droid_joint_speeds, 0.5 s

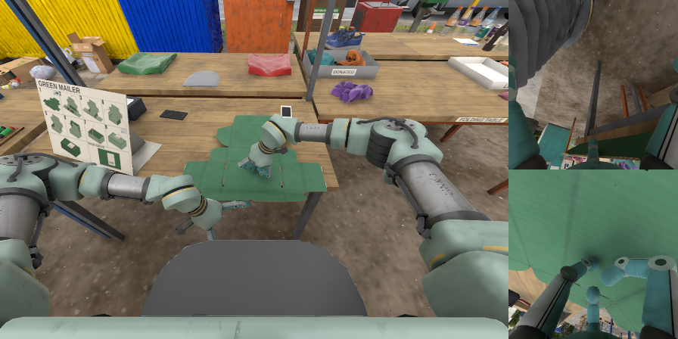R joints 81 17 -101 81 -116 64 58, 577 6 817, 18 31 -94, -98 18 -13, 11, tips 0 2 145, 16 10 108, -17 9 108. L joints 75 43 -108 128 -139 66 136, 355 105 781, 6 -33 -94, 47 84 -27, 142, tips 0 109 127, 93 -53 131, -92 -54 132. Torso joints 349. Base. Head 0 50. Camera 100 1 1380, 64 0 -77, 0 -100 0

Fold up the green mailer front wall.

[0.00, 0.00, 0.00, 0.00, 0.00, 0.00, 0.00, 0.89, 0.000, -0.002, 0.002, 0.000, 0.000, 0.000, 0.000, 0.000, 0.000, 0.26, -0.21, 0.05, -0.02, 0.13, 0.41, 0.28, 0.00, 0.000, 0.000, 0.000, 0.000, 0.000, 0.000, -0.006, -0.002, -0.006, -0.001, 0.000, 0.000, 0.000, 0.00, 0.00]
